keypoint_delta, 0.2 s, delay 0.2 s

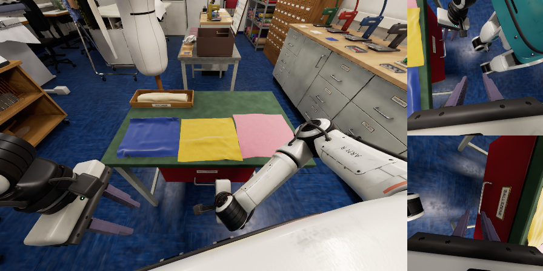R 60 606 210, -3 86 51, -1 -51 86, 32. L -185 391 70, 27 96 -4, 5 -5 -100, 46. Base. Head -14 49. Camera 1289, 0 75 66, 100 0 0

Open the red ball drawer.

R481532503508482539510474523 L500500500500500500500500500 B500500500 E500500
